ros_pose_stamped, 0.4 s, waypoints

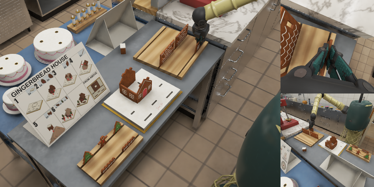R 758 -423 85, 10 -37 -92, -97 -24 -1, 7. Camera 65 692 1082, 48 -44 -76, -68 -73 -1
pose: {position: {x: 0.7577, y: -0.4232, z: 0.0853}, orientation: {x: 0.772, y: -0.605, z: 0.157, w: 0.114}}
gripper: {position: 0.0071}

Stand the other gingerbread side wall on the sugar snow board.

pose: {position: {x: 0.7587, y: -0.4151, z: 0.1230}, orientation: {x: 0.776, y: -0.600, z: 0.157, w: 0.111}}
gripper: {position: 0.0081}
